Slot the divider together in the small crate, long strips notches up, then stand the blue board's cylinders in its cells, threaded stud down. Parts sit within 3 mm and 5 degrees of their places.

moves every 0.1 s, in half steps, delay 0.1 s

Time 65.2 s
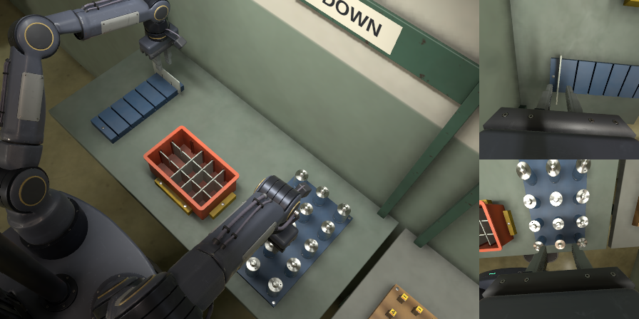C560 R526744333500600500572500431050e481655276 L454763478500600500431500428026e394687430

hold
hold
L499512499
L500528500
L499550501
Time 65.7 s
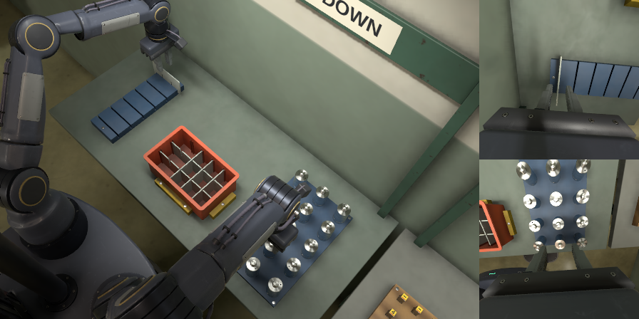C560 R526744333500600500572500431050e481655276 L454766478500600500431500428026e394688431

L500560500
L499556499
L499538499
L499520499
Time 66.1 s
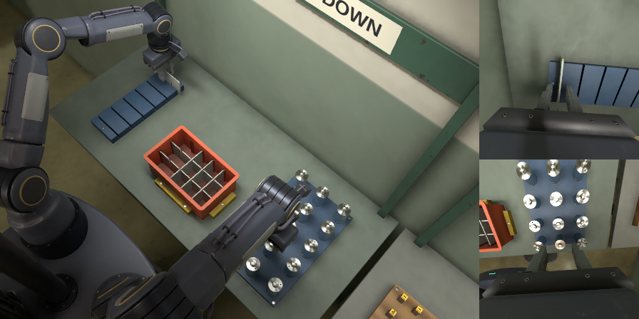C560 R526744333500600500572500431050e481655276 L454776478500600500431500428026e395692433

hold
hold
L497498497500502500474
hold
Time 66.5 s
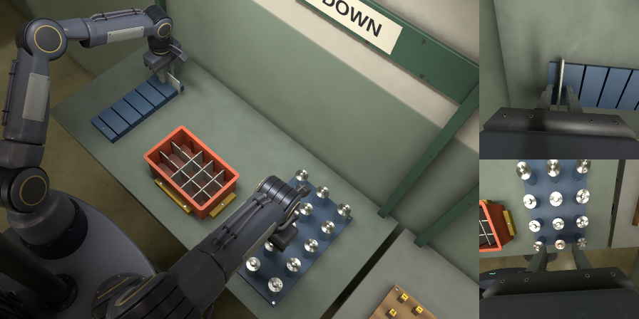C560 R526744333500600500572500431050e481655276 L454778478500600500431500428026e395692433

L499498499
hold
hold
hold
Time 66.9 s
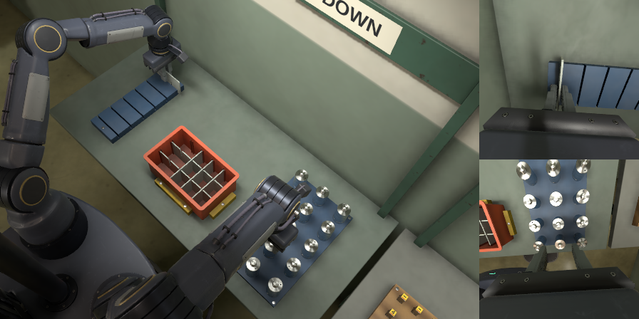C560 R526744333500600500572500431050e481655276 L454777478500600500430500428002e395692433

hold
hold
L499486499
R496500498 L499470499501498499500
R494502500 L499442493501492499500
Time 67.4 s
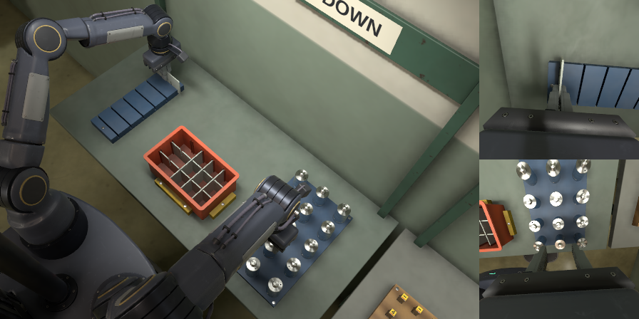C560 R525744333500600500572500431050e481655276 L454775478500600500431500428002e395691433

R492504500 L500418486500484500500
R492506500 L503402477499474501500
R489506500 L504404472500468500500
R487508501 L505418462500464500500
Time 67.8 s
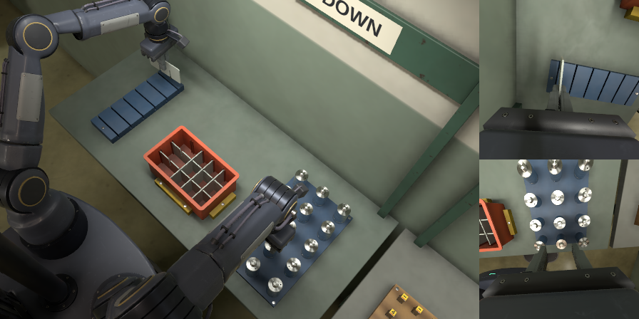C560 R524745333500600500572500431050e480655276 L454760475500600500441500419002e394685429

R483510502 L505440451500462500500
R482514504 L509468439497462500500e491470476
R480514502 L510484432499462499500e489472477
R477516502 L512494428500460500500
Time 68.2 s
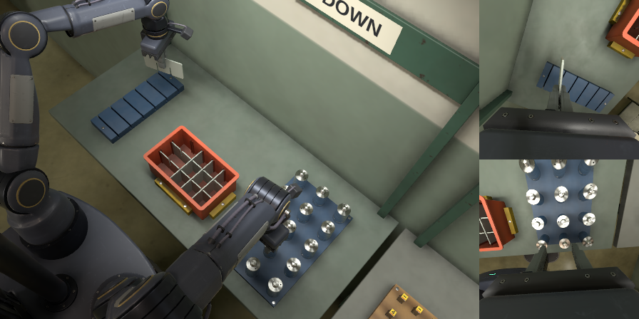C560 R520749334500600500572500431050e480655276 L456749463500600500468500405002e391675421

R476516504 L510498430500462500500
R474520505 L512498428500462500500
R473520506 L512498428500462500500
R473520504 L510496430500462500500
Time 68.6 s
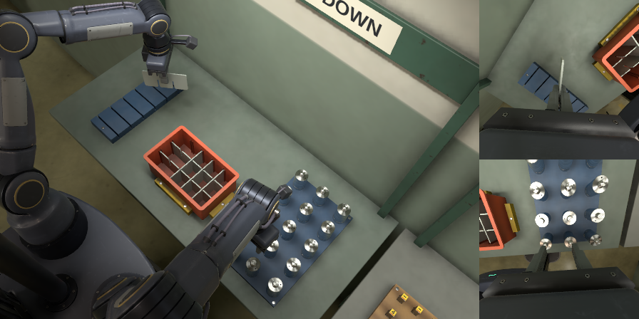C560 R515753335500600500572500431050e481655276 L459749448500600501495501400002e391669415

R473518504 L510498427499462499500
R474518505 L510498427499462499500
R474518505 L510498430500462500500
R474518505 L510496430499462501500
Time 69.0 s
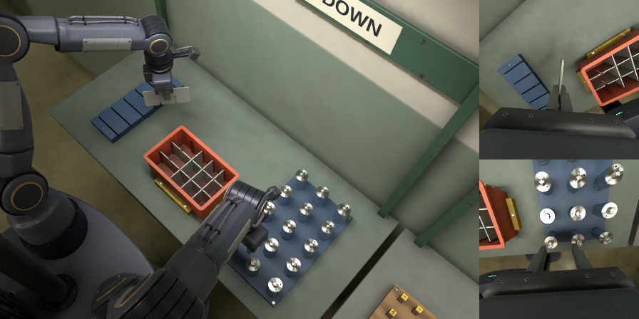C560 R510757336500600500572500431050e481655277 L461749434500600501522500402002e391665409

R476516504 L512496428499460501500
R482512504 L510498430500462500500
R483512502 L510498427500462500500
R486510502 L509498428499462499500
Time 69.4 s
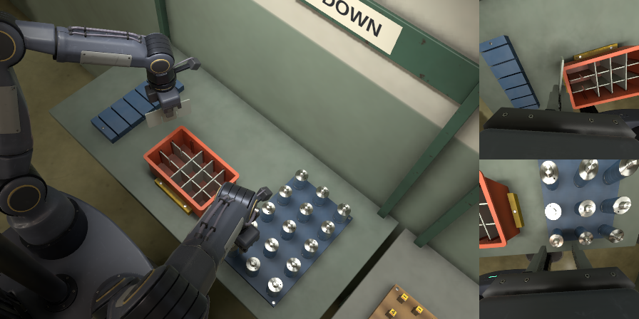C560 R507759337500600500572500431050e482655278 L463748421500600500544501410002e392662405

R487508501 L510498430499462499500
R490506501 L510512435500464500500
R492504500 L509524442500468500500
R493502501 L505530462500478500500
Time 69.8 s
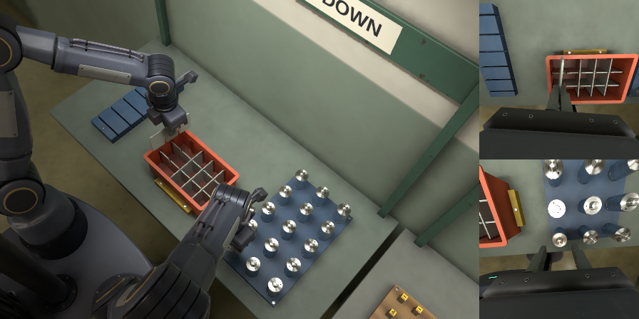C560 R505761338500600500572500431050e483655279 L466751406500600500568500427002e395660400

L502526479499488499500
R497500500 L499516490
hold
hold
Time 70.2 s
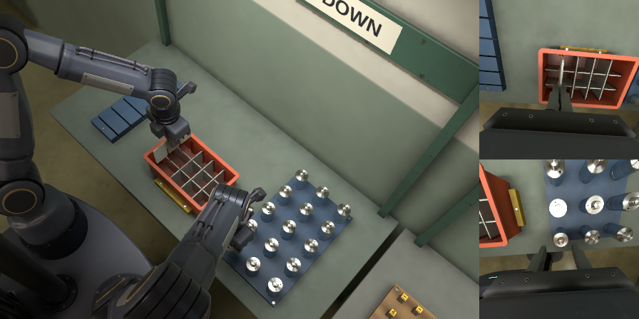C560 R504762338500600500572500431050e483655279 L466754403500600500572499431002e396660400

hold
R506508503 L500510500
R513522505 L500520500
R511542503 L500532500501500501500
R506556500 L497534500
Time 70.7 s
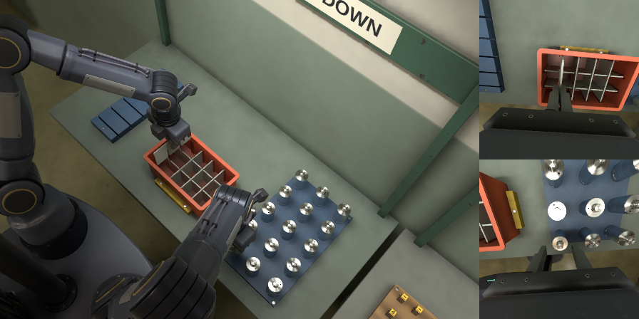C560 R506766339500600500572500431050e487656283 L467758403500600500572500430002e398661401

R500552500 L499536499
R499538499 L499540499
R499518499 L499548499
L496554498e524520519
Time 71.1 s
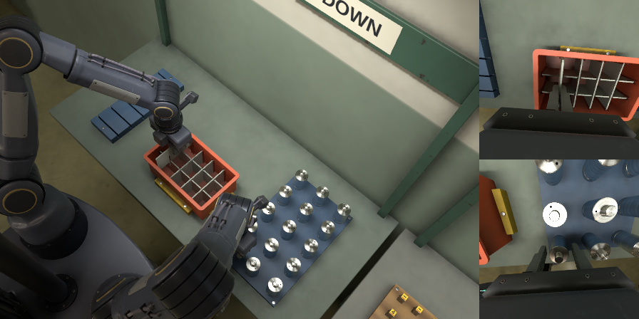C560 R506775339500600500572500431050e492658288 L467767403500600500572500430002e403663402

L497554500
R497498500 L499546499
L499534499
L499520499
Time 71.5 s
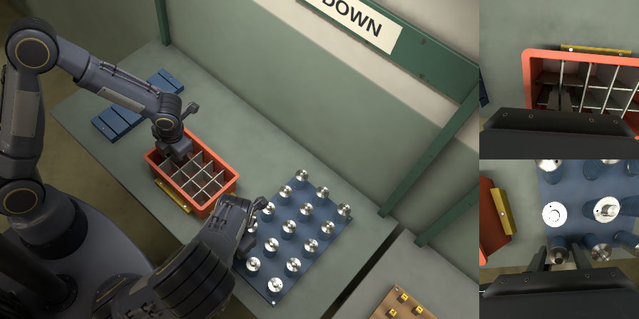C560 R506775339500600500572500431050e491658288 L466777403500600500572500430002e408667405

hold
L497502500
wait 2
R499498499500500500460 L497500500500500500519
R499498499500500500460
R499498501500500500460
hold
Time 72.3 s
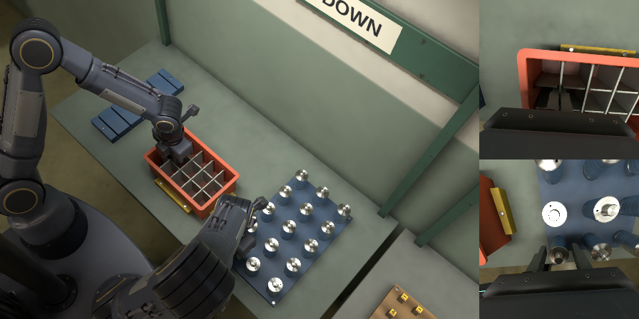C560 R506775338500600500572500431050e492658288 L466778403500600500572500430002e408667406

hold
R499500499500500500464
hold
hold
hold
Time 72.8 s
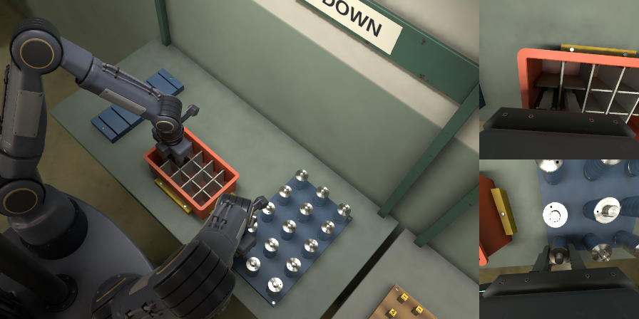C560 R506775339500600500572500431035e492658288 L466778403500600500572500430021e408667406

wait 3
R499488499 L499486499
R497474497501500501500 L499468499
R496452501510500507500 L499438499
R493434504517500517500 L499418499499500499500
R493422504522500523500 L503414497492500488500
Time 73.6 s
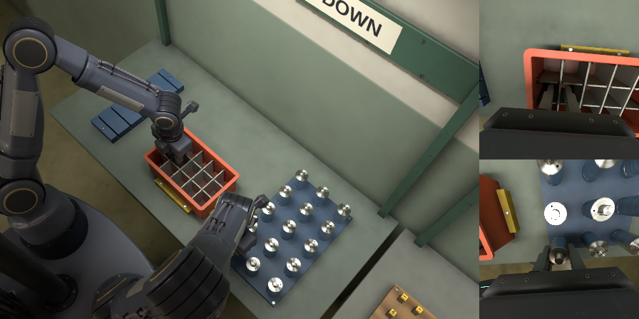C560 R506768339496600504572506431035e486656281 L466770403500600500572500430021e402663403

R491418508523500525500 L504430493481500480500
R490426515525500526500 L510450493474500472500
R487444524526500528500 L513470490472500471500
R488464534526500528500 L516480490472500471500
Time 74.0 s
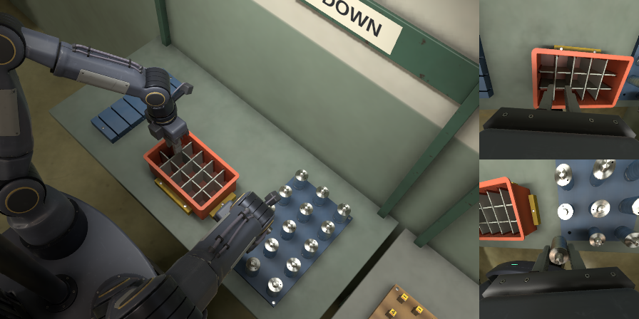C560 R504753341479595521569530434035e480655274 L468757402515598487570480432021e390662404

R486476541526500528500 L517484489472500471500
R485484545525500526500 L517484489472500471500
R485486542525500526500 L514482489472500471500
R485486542525500526500 L512480489472500471500
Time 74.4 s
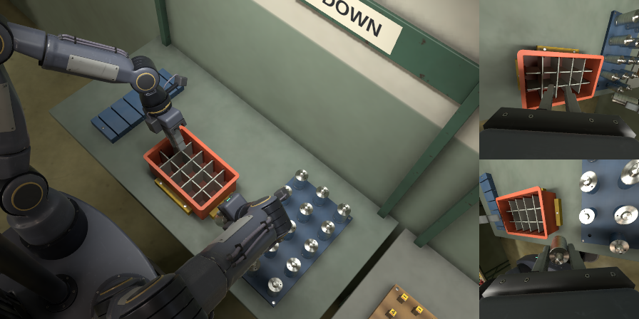C560 R502748350461584537561554442035e485656277 L472753400533589468564454438021e384664408

R485486545526500528500 L514480489472500471500
R485486545525500526500 L516480490472500471500
R486484544526500528500 L516480490472500471500
R486484544525500526500 L513480490472500471500e473542547
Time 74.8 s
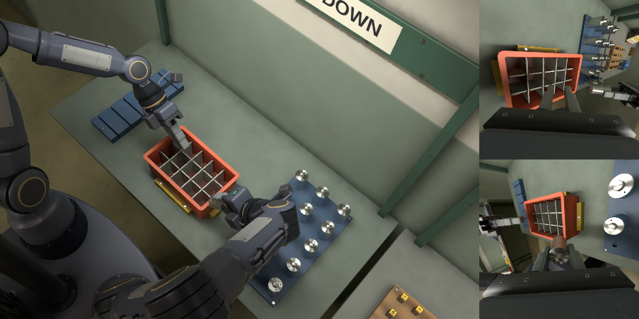C560 R499746359446567551548574453035e493659281 L475749398550572452552430450021e378669415

R488484542525500526500 L512478489472500471500
R488484542526500528500 L512478492471500470500
R486482541526502528500 L512478492472502471500
R488482542528502526500 L512476492472500471500
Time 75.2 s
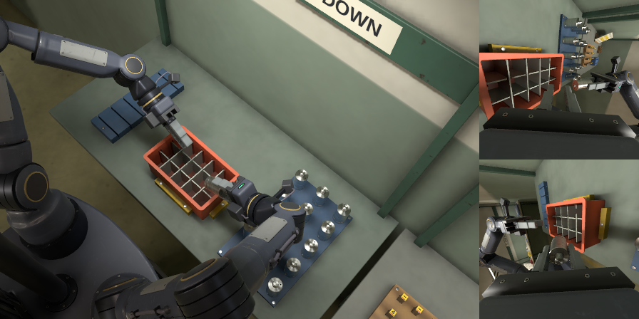C560 R497743368436546561533589468035e502665285 L478745397563550440536413465021e373679425

R488482542528500526500 L512476492472500471500
R489482541526500528500 L510476493472500471500
R491482539525500526500 L511476495472500471500
R491484537523500525500 L509478495474500472500
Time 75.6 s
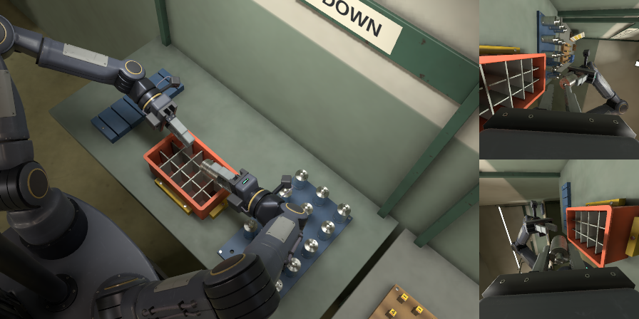C560 R495739377430520568515598486035e512673289 L481740395570523433517403484021e369694434

R491486531521500522500e544546514 L509480495477500475500
R492488521515500516500 L504484496482500481500
R495492513510500510500 L503488497489500488500
L500494497494500494500
